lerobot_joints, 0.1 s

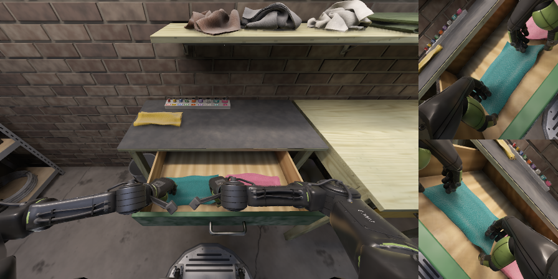R joints 50 29 -84 128 23 -92 76, 334 -26 714, -10 -2 -99, 96 26 -10, 41, tips 15 19 124, 21 74 125, 4 75 125, -13 75 122, -28 77 109. L joints 46 59 -80 138 25 -73 66, 329 161 714, -8 3 -100, -95 29 8, 41, tips 15 -19 124, 21 -75 125, 4 -75 125, -13 -75 122, -28 -77 109. Torso joints 307. Base. Head 0 45. Camera 102 1 1279, 71 0 -71, 0 -100 0
{"right_j1.pos": 49.8, "right_j2.pos": 28.9, "right_j3.pos": -84.0, "right_j4.pos": 128.2, "right_j5.pos": 22.8, "right_j6.pos": -92.5, "right_j7.pos": 75.9, "right_grip.pos": 42, "right_thumb_x.pos": 14.8, "right_thumb_y.pos": 18.9, "right_thumb_z.pos": 123.9, "right_index_x.pos": 21.1, "right_index_y.pos": 74.4, "right_index_z.pos": 125.2, "right_middle_x.pos": 4.0, "right_middle_y.pos": 74.7, "right_middle_z.pos": 125.0, "right_ring_x.pos": -12.7, "right_ring_y.pos": 74.7, "right_ring_z.pos": 121.7, "right_little_x.pos": -28.0, "right_little_y.pos": 77.0, "right_little_z.pos": 108.9, "left_j1.pos": 45.6, "left_j2.pos": 59.2, "left_j3.pos": -79.8, "left_j4.pos": 138.1, "left_j5.pos": 25.0, "left_j6.pos": -72.8, "left_j7.pos": 65.6, "left_grip.pos": 43, "left_thumb_x.pos": 15.2, "left_thumb_y.pos": -18.7, "left_thumb_z.pos": 123.9, "left_index_x.pos": 20.9, "left_index_y.pos": -74.9, "left_index_z.pos": 125.3, "left_middle_x.pos": 3.7, "left_middle_y.pos": -74.7, "left_middle_z.pos": 124.8, "left_ring_x.pos": -12.8, "left_ring_y.pos": -74.6, "left_ring_z.pos": 121.9, "left_little_x.pos": -27.8, "left_little_y.pos": -76.9, "left_little_z.pos": 109.2, "t1.pos": 307.4, "forward.pos": 0.0, "left.pos": 0.0, "turn_left.pos": 0.0, "pan.pos": -0.1, "tilt.pos": 45.0}

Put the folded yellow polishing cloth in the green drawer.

{"right_j1.pos": 50.6, "right_j2.pos": 28.6, "right_j3.pos": -83.0, "right_j4.pos": 129.2, "right_j5.pos": 24.2, "right_j6.pos": -94.1, "right_j7.pos": 75.9, "right_grip.pos": 43, "right_thumb_x.pos": 14.6, "right_thumb_y.pos": 19.1, "right_thumb_z.pos": 123.9, "right_index_x.pos": 21.1, "right_index_y.pos": 74.3, "right_index_z.pos": 125.2, "right_middle_x.pos": 4.0, "right_middle_y.pos": 74.4, "right_middle_z.pos": 124.8, "right_ring_x.pos": -12.0, "right_ring_y.pos": 75.0, "right_ring_z.pos": 121.6, "right_little_x.pos": -27.9, "right_little_y.pos": 77.1, "right_little_z.pos": 108.9, "left_j1.pos": 48.0, "left_j2.pos": 59.4, "left_j3.pos": -80.5, "left_j4.pos": 139.2, "left_j5.pos": 26.7, "left_j6.pos": -73.8, "left_j7.pos": 66.2, "left_grip.pos": 43, "left_thumb_x.pos": 15.4, "left_thumb_y.pos": -18.8, "left_thumb_z.pos": 123.9, "left_index_x.pos": 20.6, "left_index_y.pos": -75.0, "left_index_z.pos": 125.1, "left_middle_x.pos": 3.7, "left_middle_y.pos": -74.7, "left_middle_z.pos": 124.7, "left_ring_x.pos": -12.8, "left_ring_y.pos": -74.9, "left_ring_z.pos": 122.0, "left_little_x.pos": -27.7, "left_little_y.pos": -76.9, "left_little_z.pos": 109.2, "t1.pos": 308.3, "forward.pos": 0.0, "left.pos": 0.0, "turn_left.pos": 0.0, "pan.pos": -0.2, "tilt.pos": 45.0}
